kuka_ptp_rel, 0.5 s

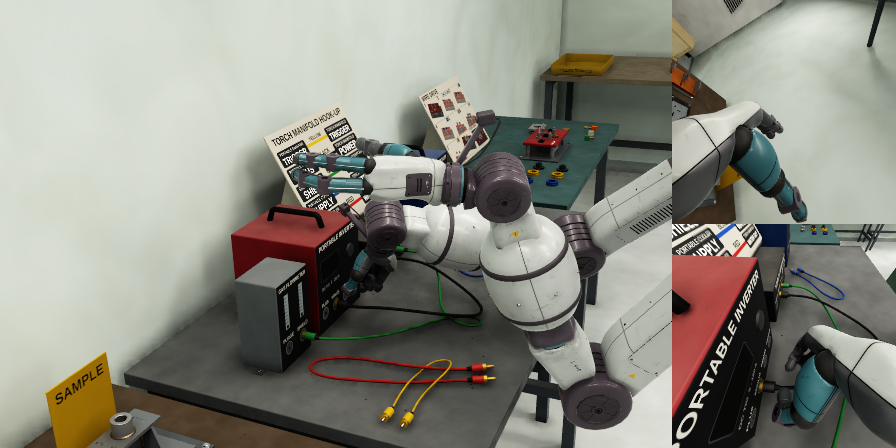R joints 59 6 -38 75 -1 -108 143, 847 -79 77, 50 16 -85, -24 -92 -31, 18, tips 23 31 133, 25 85 135, 9 54 88. L joints 45 -3 20 133 -2 -66 80, 693 376 547, 95 -31 10, -31 -95 -2, 119, tips 21 14 152, 30 -130 154, 6 -130 154. Torso joints 537. Base. Camera 249 1442 881, 36 -86 -36, -93 -37 -4

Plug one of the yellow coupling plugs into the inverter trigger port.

R: PTP_REL {A1 -3.39, A2 1.37, A3 -3.21, A4 9.28, A5 -5.16, A6 -4.76, A7 4.22}
R: GRIP(17.4)
R: SET_middle({middle_x 0.0, middle_y 0.4, middle_z 1.5})
L: PTP_REL {A1 0.07, A2 -0.01, A3 -0.04, A4 -0.04, A5 -0.05, A6 0.00, A7 0.00}
